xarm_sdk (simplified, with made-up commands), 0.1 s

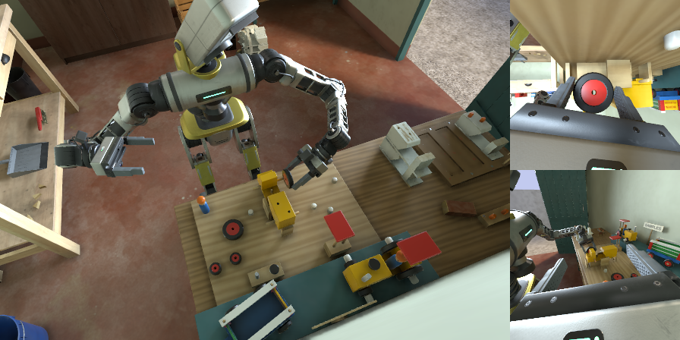R 276 -247 308, 32 94 -7, 93 -30 21, 110. L 379 166 86, 13 -84 -53, 97 0 24, 71. Base. Camera 809 -86 918, -52 15 -84, 34 94 -5
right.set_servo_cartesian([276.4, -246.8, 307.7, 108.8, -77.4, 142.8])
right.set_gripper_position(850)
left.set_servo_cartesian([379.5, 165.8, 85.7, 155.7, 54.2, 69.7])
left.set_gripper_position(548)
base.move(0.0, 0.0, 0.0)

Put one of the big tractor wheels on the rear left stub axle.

left.set_servo_cartesian([379.4, 161.4, 85.5, 155.6, 54.2, 69.7])
left.set_gripper_position(464)
